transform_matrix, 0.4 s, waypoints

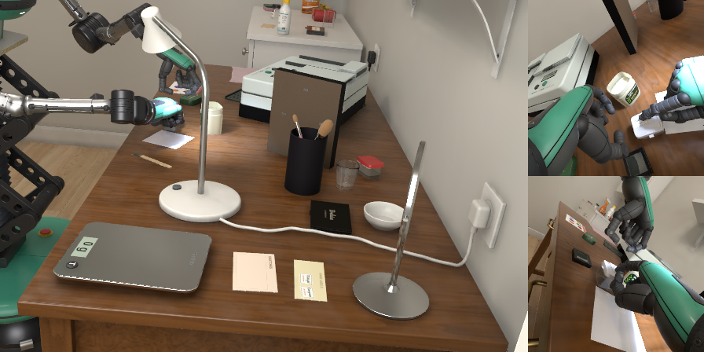R 514 -156 11, 25 46 -86, 40 76 52, 0, tips 33 78 95, 29 110 121, 5 40 64, -10 37 59, -22 38 55. L 527 -60 75, 3 -11 -99, -100 6 -4, 17, tips 17 -24 106, 17 -70 108, 7 -43 74, -10 -40 66, -22 -39 59. Base. Camera 703 -1548 529, 4 91 -41, 100 0 9
right matrix: -0.885 0.396 0.246 0.514 0.466 0.758 0.456 -0.156 -0.006 0.518 -0.855 0.011; gripper: 0.000; thumb: 0.033 0.078 0.095; index: 0.029 0.110 0.121; middle: 0.005 0.040 0.064; ring: -0.010 0.037 0.059; little: -0.022 0.038 0.055
left matrix: -0.063 -0.998 0.031 0.527 -0.992 0.060 -0.111 -0.060 0.109 -0.038 -0.993 0.075; gripper: 0.017; thumb: 0.017 -0.024 0.106; index: 0.017 -0.070 0.108; middle: 0.007 -0.043 0.074; ring: -0.010 -0.040 0.066; little: -0.022 -0.039 0.059
base: 0.000 0.000 0.000

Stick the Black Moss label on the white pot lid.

right matrix: -0.885 0.399 0.239 0.514 0.465 0.766 0.443 -0.157 -0.006 0.504 -0.864 0.007; index: 0.029 0.101 0.124
left matrix: -0.063 -0.998 0.030 0.527 -0.992 0.059 -0.111 -0.060 0.108 -0.036 -0.993 0.075; gripper: 0.018; index: 0.017 -0.069 0.107; middle: 0.007 -0.043 0.073; ring: -0.010 -0.040 0.065; little: -0.021 -0.040 0.059
